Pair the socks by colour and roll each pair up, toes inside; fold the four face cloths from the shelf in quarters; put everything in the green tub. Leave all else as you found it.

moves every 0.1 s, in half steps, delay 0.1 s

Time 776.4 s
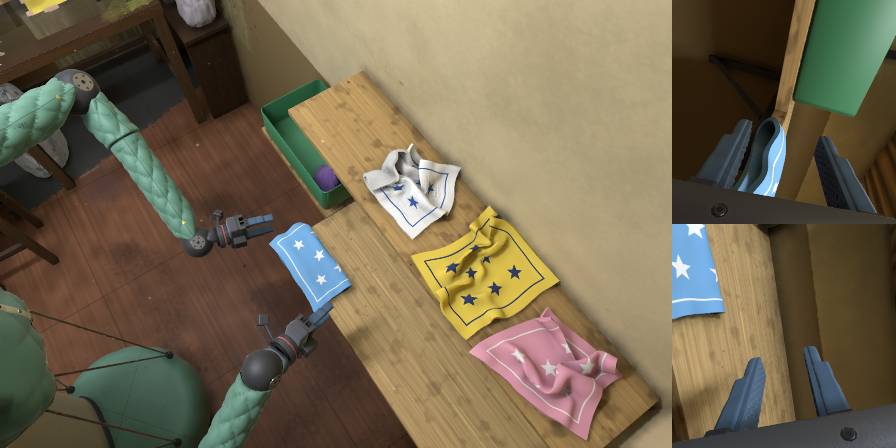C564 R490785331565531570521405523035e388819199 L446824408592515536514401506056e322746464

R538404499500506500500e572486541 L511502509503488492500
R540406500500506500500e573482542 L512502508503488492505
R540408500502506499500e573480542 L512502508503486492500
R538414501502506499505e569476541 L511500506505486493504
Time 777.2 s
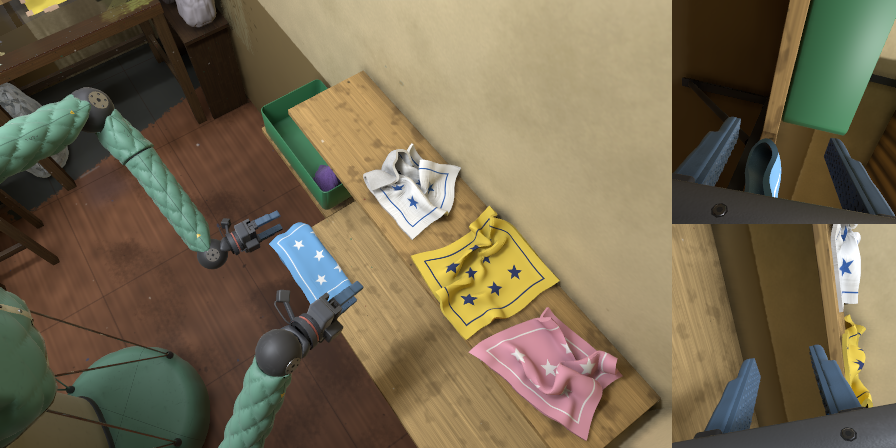C564 R506750331570531564523405521045e414811213 L451826411586504552503400502075e329755457

R515460503e534484524 L505498503502494496500
R508474501e523490517
R503488500
hold
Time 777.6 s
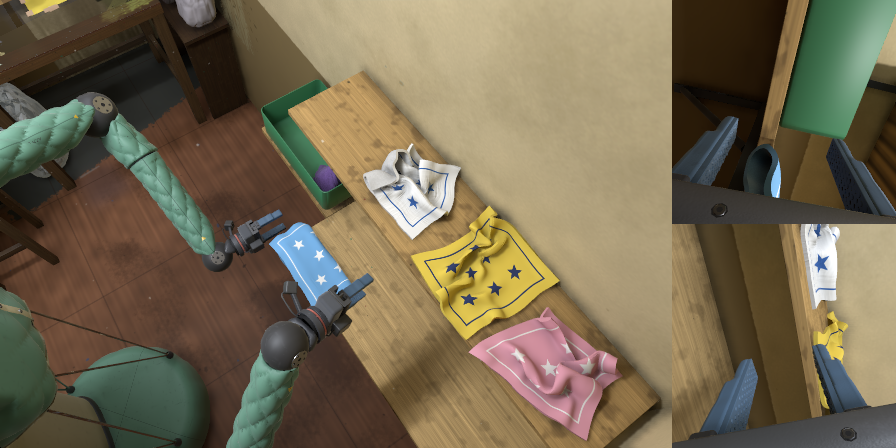C564 R510742332571531563523405521050e421808217 L453827412584501555501400500079e331757455

R496496501
L498498501
hold
hold
L500496497
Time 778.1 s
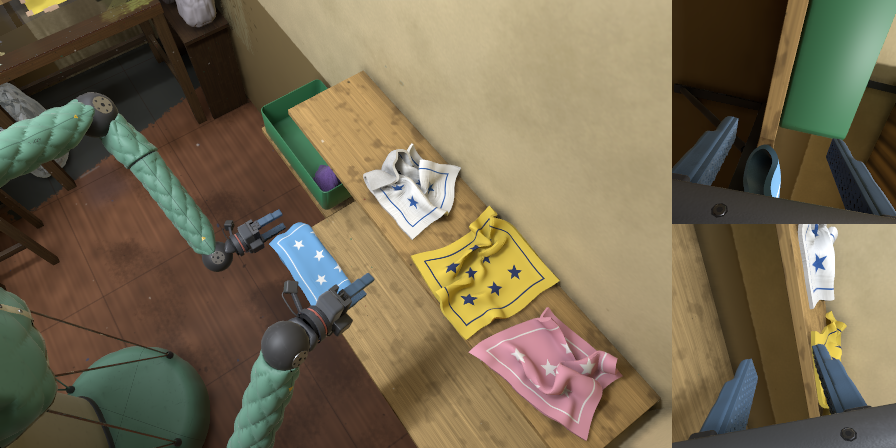C564 R510742332571531563523405521050e421808217 L453827412584501555501400500079e331757455

L502496493
L507498486
L508498482e524506485
L512498477
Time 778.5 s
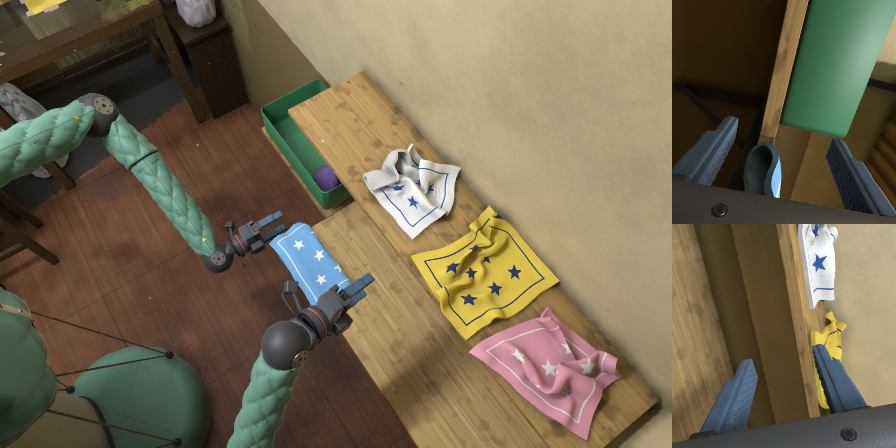C564 R510742332571531563523405521050e421808217 L454827411584501555501400500079e332758454

L513496475
L515498474
R497496500 L514498477
L514498477
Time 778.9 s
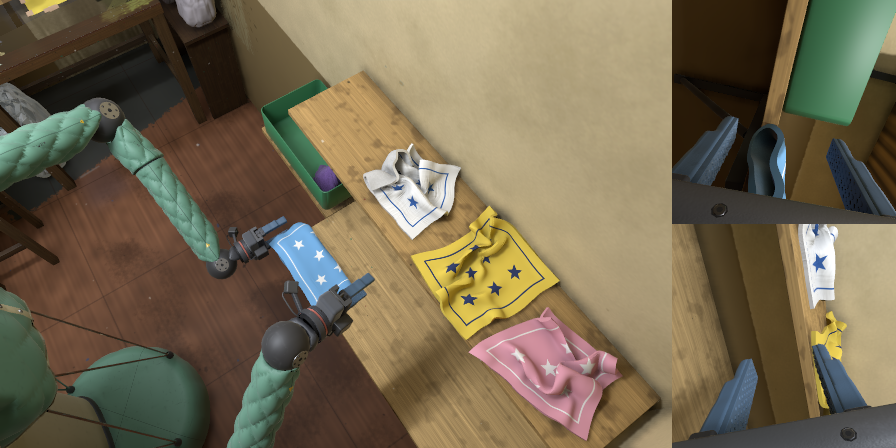C564 R510742332571531563523405521050e421808217 L457827405584501555501400500079e337760451

L511496480
L507496486e519504486
L502496490
L500496494
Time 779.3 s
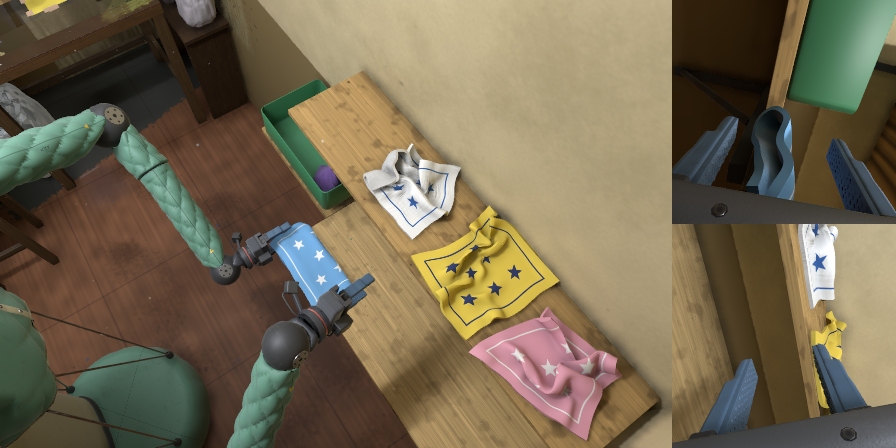C564 R510742332571531563523405521050e421807217 L460827401583501555501400500079e340760449

L499498498
L498496501500500500489
hold
hold
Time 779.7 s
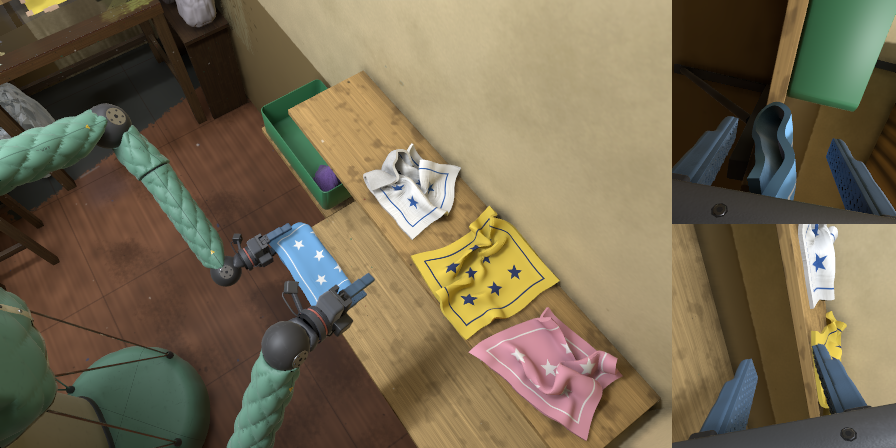C564 R510742332571531563523405521050e421807217 L460827401584501555501400500074e340760449

hold
L497496500502500499489
hold
L497494500500500500489
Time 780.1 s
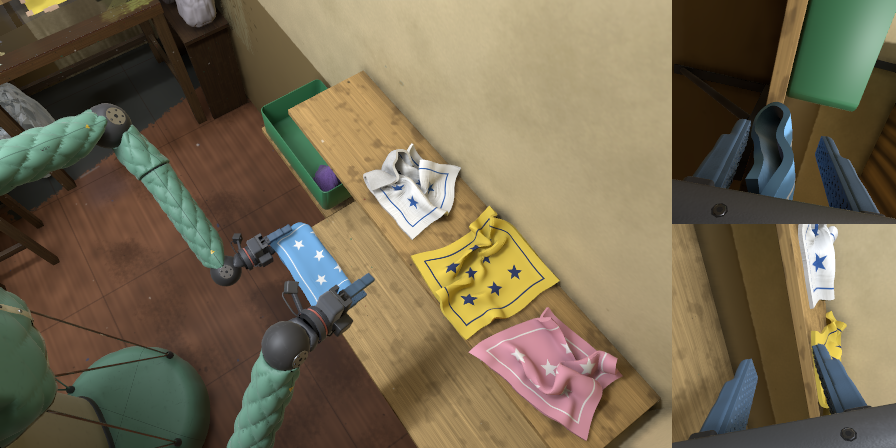C564 R510742332571531563523405521050e421807217 L460826401584501555501400500057e340760449

L497492500
L498490501499500498488
L498492501
L497492500500500500489
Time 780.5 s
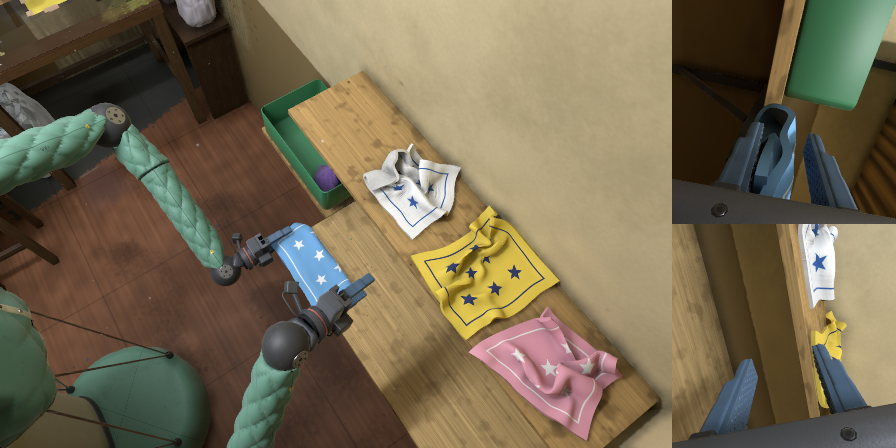C564 R510742332571531563523405521050e421807217 L460825401584500555500400500034e339760449

L497492500
hold
hold
L497496500500500500489
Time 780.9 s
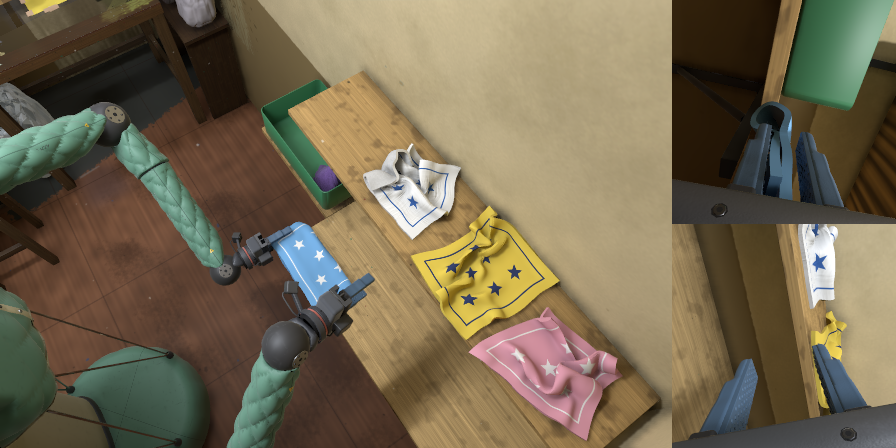C564 R510742332571531563523405521050e421807217 L460825401584501555501400500023e339760449

hold
L497494500500500500497
hold
hold
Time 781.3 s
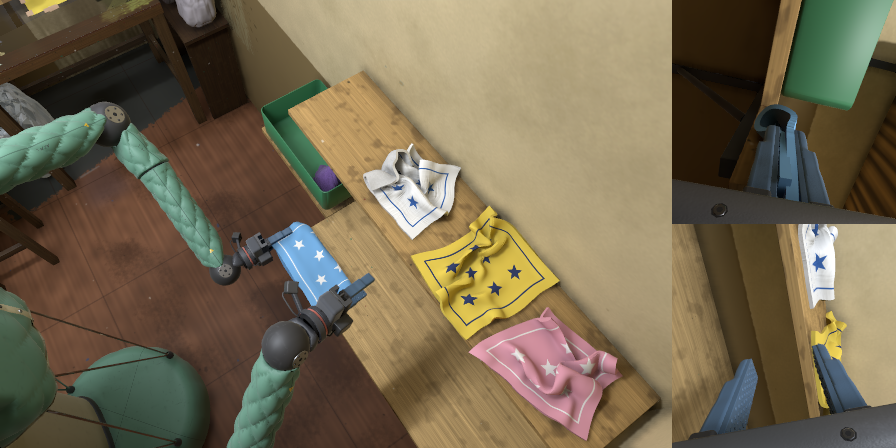C564 R510742332571531563523405521050e421807217 L460824401584501555501400500010e339759449

L498498501
hold
L497498500500500500495
L497496500500500500495
hold
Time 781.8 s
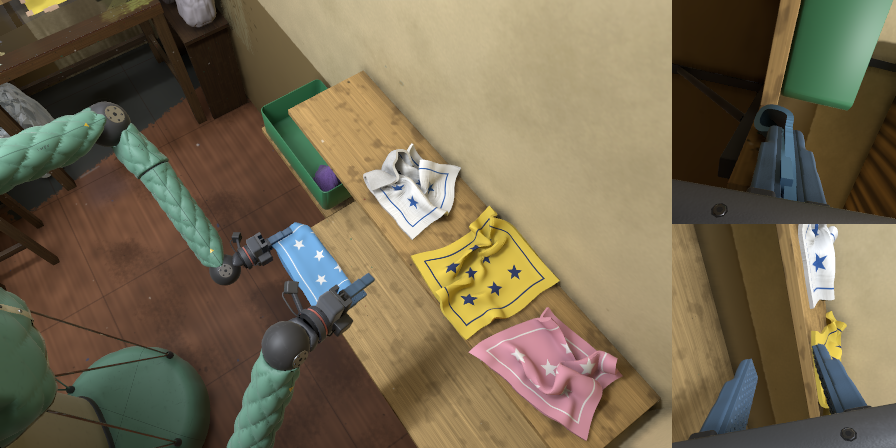C564 R510742332571531563523405521050e421807217 L460824401584501555501400500006e339759449

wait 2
L499496498503500500500
L499494498505500503500
L499492498510500505500
L499488498512500508500e517486498
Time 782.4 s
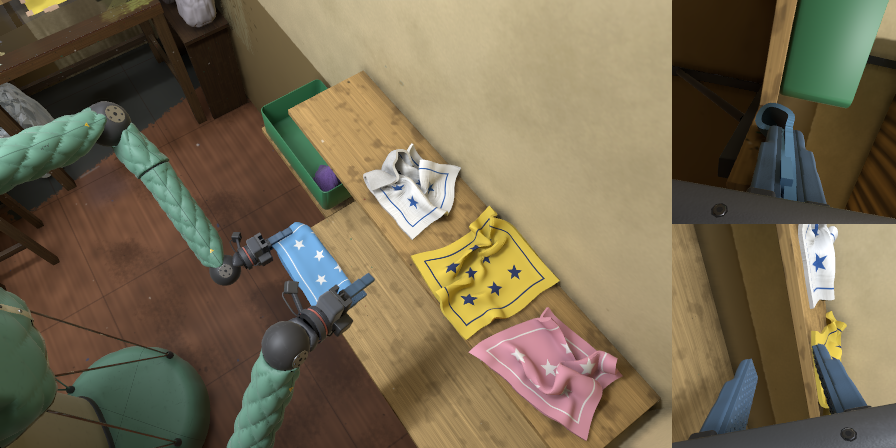C564 R510742332571531563523405521050e421807217 L460824401584501555503400497006e340759449

L500484497518500511500
L502482496523500514500
L500482494526500517500
L503478495527500519500
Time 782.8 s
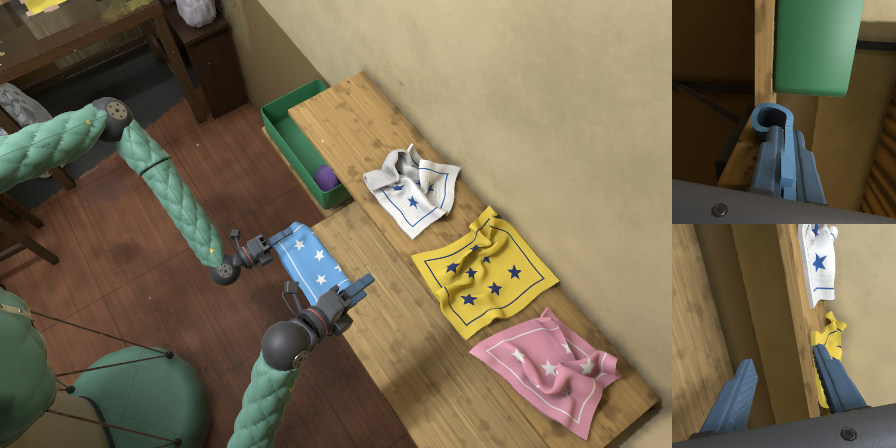C564 R510742332571531563523405521050e421807217 L461821400584500555511402484006e343756450

L502480496528500518500e529472496
L502480493530500519500e533468495
L503478492530500519500
L503478492530500519500
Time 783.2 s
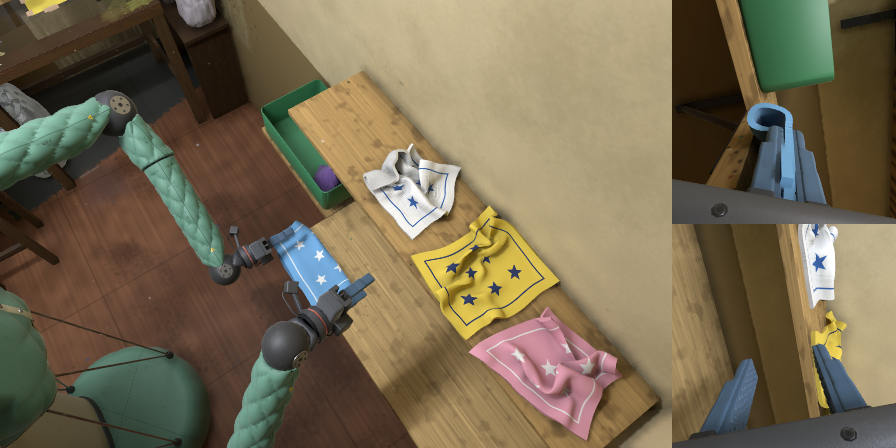C564 R510742332571531563523405521050e421807217 L461818398584501555524410464006e347749450

L502480493530498519500
L502480493528498518500e530470492
L503480492526500517500
L505480490527500519500
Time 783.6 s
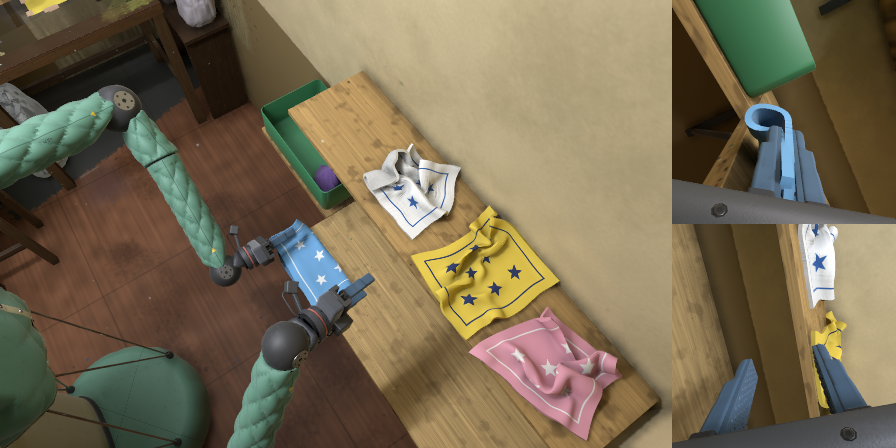C564 R510742332571531563523405521050e421808217 L462814397583500556536424446006e353743449

L506480489527500519500
L507478486527500519500
L508476485528500518500
L508478482530500519500e525484486
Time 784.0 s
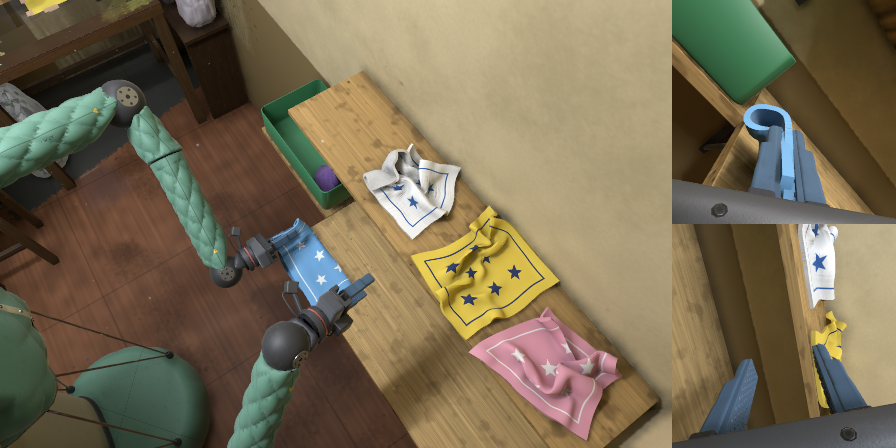C564 R510742332571531563523405521050e421807217 L465810394583500555546444431006e360736447

L510478484530500519500e515496490
L508480482530500519500e516496488
L510480481530500519500e525486483
L511480480530500519500e521492485
